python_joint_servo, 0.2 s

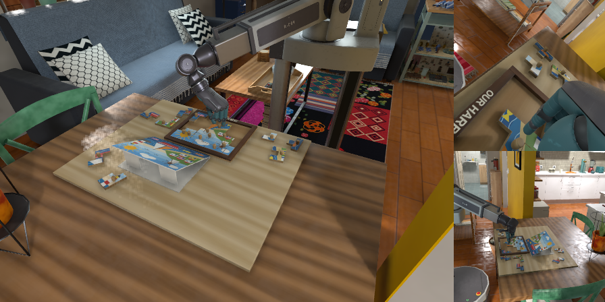R joints 41 75 106 28 -99 -131, 469 -270 53, 1 -1 -100, 4 100 -1, 7, tips 15 31 123, 16 69 123, 6 36 87, -9 31 78, -19 32 70. Torso joints 702. Base. Camera 1240 93 596, -72 -31 -63, -39 92 0
arm.servo_j([0.723, 1.313, 0.106, 0.490, -1.720, -2.288])
arm.gripper.move(0.007)
arm.move_thumb(0.015, 0.031, 0.123)
arm.move_index(0.016, 0.069, 0.123)
arm.move_middle(0.006, 0.036, 0.087)
arm.move_ring(-0.009, 0.031, 0.078)
arm.move_little(-0.019, 0.032, 0.070)
torso.move(0.702)
base.move(0.000, 0.000, 0.000)

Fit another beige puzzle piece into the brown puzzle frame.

arm.servo_j([0.708, 1.339, 0.092, 0.505, -1.730, -2.247])
arm.gripper.move(0.008)
arm.move_thumb(0.015, 0.029, 0.123)
arm.move_ring(-0.008, 0.031, 0.078)
arm.move_little(-0.018, 0.032, 0.071)
